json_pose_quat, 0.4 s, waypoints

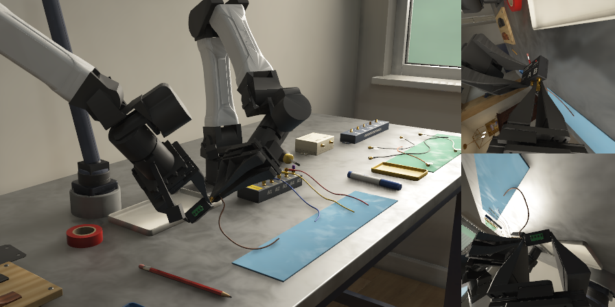R 276 15 71, -5 68 -73, -43 -67 -60, 44. L 259 83 73, 13 -84 -52, 32 53 -78, 7. Camera 920 -605 417, -65 71 -27, 74 67 0
{"right": {"position": [0.276, 0.015, 0.071], "rotation": [0.354, -0.908, 0.196, 0.104], "gripper": 0.044}, "left": {"position": [0.259, 0.083, 0.073], "rotation": [0.135, 0.114, 0.865, -0.469], "gripper": 0.007}}

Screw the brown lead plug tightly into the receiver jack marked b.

{"right": {"position": [0.277, 0.015, 0.071], "rotation": [0.353, -0.909, 0.197, 0.103], "gripper": 0.034}, "left": {"position": [0.260, 0.084, 0.072], "rotation": [0.196, 0.261, 0.780, -0.534], "gripper": 0.022}}
